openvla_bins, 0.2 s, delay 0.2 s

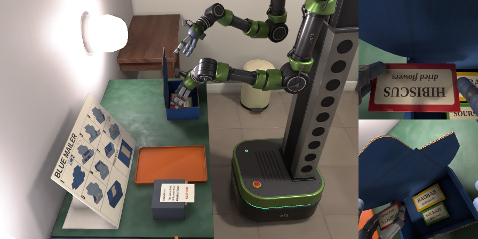R 12 -315 1493, -57 74 36, 35 -18 92, 126, tips 0 -75 145, 12 74 146, -12 74 146. L -14 -98 1434, -58 63 51, 7 -59 81, 90, tips 0 54 145, 12 -46 147, -12 -60 147. Base. Camera 953, -5 -77 -64

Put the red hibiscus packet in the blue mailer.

110 134 119 125 130 130 255 128 128 128 128 128 128 128 128 128 126 140 160 128 128 128 151 128 128 128 128 128 128 128 128 128 128 128 128
